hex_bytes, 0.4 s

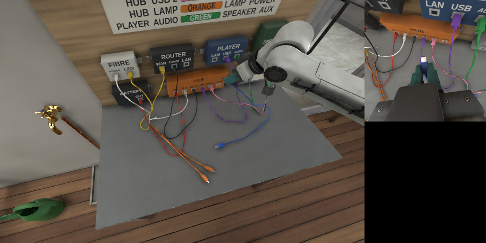R 184 382 436, -32 85 43, 80 0 59, 15. Base. Head -14 57. Camera 602, 0 84 54, 100 0 0

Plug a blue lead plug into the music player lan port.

A8D8909215E1804B6BFFF800800800800800
